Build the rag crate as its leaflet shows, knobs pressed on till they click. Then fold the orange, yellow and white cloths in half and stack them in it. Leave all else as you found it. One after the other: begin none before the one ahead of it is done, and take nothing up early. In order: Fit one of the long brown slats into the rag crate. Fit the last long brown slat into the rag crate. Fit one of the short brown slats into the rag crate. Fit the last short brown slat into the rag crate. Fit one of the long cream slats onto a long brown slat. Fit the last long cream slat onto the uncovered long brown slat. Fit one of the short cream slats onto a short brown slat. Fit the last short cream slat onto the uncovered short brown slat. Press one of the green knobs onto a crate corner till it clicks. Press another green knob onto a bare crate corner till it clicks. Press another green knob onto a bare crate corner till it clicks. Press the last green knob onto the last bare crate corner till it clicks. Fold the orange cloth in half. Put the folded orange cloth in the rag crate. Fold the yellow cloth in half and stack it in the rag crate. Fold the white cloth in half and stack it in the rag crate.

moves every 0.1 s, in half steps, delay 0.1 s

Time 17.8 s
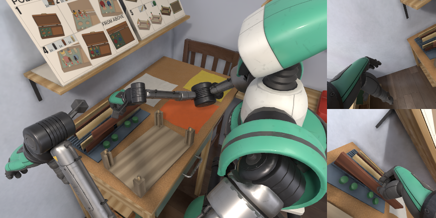C540 R454655427495596527419481555002t516540624i521557626m504556625r487566621l472567609e542647445 L428619328500600500595500468096t515512623i521394624m504394625r487393622l472396602e495631282

R551496460500504498500
R546500465500504498500
R540502468
R533504473
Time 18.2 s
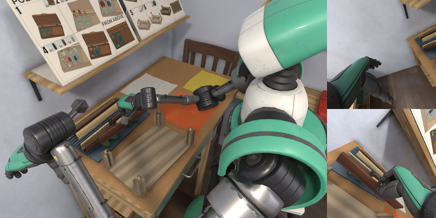C540 R463655419497596527420481557002t516540624i521557626m504556625r487566621l472567609e544650443 L428619328500600500595500468096t515512623i521394624m504394625r487393622l472396602e495631282

R526506480500502500500
R516512488
R509516495
R502514498
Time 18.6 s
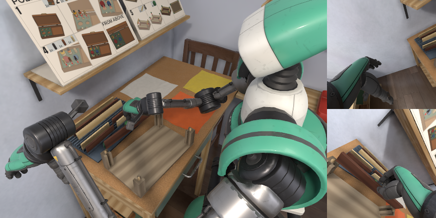C540 R467657416497596527421481558002t516540624i521557626m504556625r487566621l472567609e546651442 L428619328500600500595500468096t515512623i521394624m504394625r487393622l472396602e495631282

R500510500
hold
R500502500
hold
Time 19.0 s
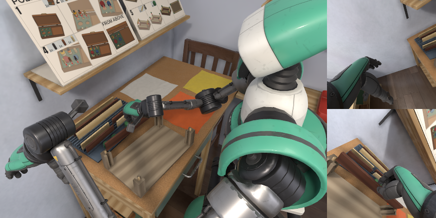C540 R467659416497596527421481558002t516540624i521557626m504556625r487566621l472567609e546652441 L428619328500600500595500468096t515512623i521394624m504394625r487393622l472396602e495631282

hold
R502500500
R502504500500502500500
R504506503
R504504501
R502502500
